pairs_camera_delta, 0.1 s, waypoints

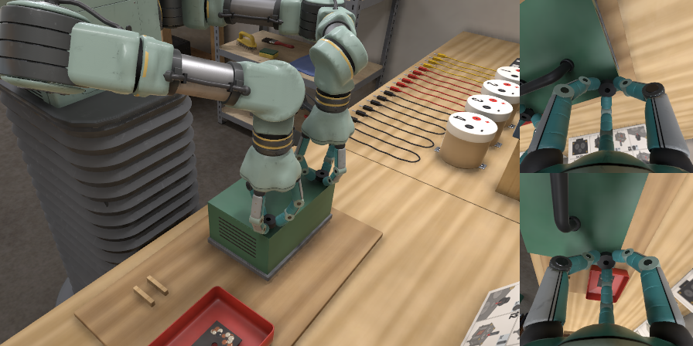R 15 78 715, -2 80 60, 55 51 -66, 21, tips 0 -19 146, 16 9 147, -15 10 147. L 121 0 824, -3 80 60, 52 -50 69, 22, tips 0 20 147, 15 -10 147, -17 -10 147. Base. Camera 632, 2 -80 -60

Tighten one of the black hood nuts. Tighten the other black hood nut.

R: position x=+0 y=-2 z=+0 rotation rx=-1.1 ry=+37.6 rz=+28.3 grip=-14 thumb thumb_x=+0 thumb_y=+16 thumb_z=-8 index index_x=-19 index_y=-10 index_z=-12 middle middle_x=+18 middle_y=-12 middle_z=-11 | L: position x=+0 y=-1 z=+0 rotation rx=-1.1 ry=+37.5 rz=+28.1 grip=-17 thumb thumb_x=+0 thumb_y=-16 thumb_z=-8 index index_x=-17 index_y=+13 index_z=-12 middle middle_x=+18 middle_y=+11 middle_z=-11 | base forward=+0 left=+1 turn_left=+0.0
